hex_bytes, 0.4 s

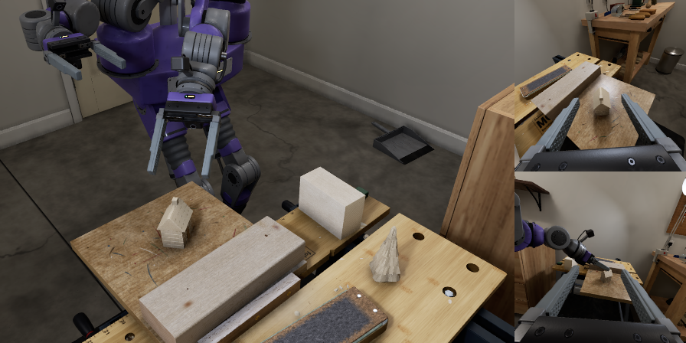R -299 342 815, 71 7 -70, -70 -7 -71, 80. L -131 439 623, -11 51 -85, -99 1 14, 80. Camera 567, 0 58 81, 100 1 0

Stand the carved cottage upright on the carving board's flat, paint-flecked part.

8007FF8008008008000008A1802638800800800011
